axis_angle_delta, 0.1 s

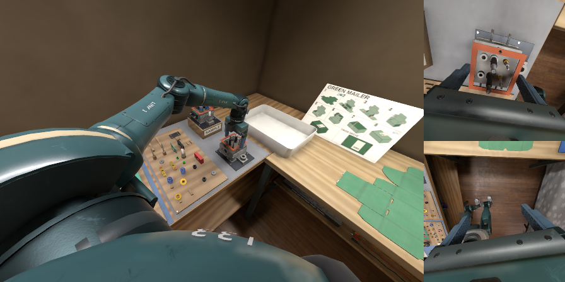R 367 -310 493, 0 0 -100, 0 -100 0, 110. L 595 298 96, 0 0 -100, -26 -96 0, 99. Base. Head 38 42. Camera 95 52 580, 58 46 -67, 62 -79 0

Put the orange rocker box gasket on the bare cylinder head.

right position: 0.0 0.0 0.0
left position: 0.0 0.0 -0.1; gripper: 9.7
base: 0.0 0.0 0.0
head: -0.1 0.0
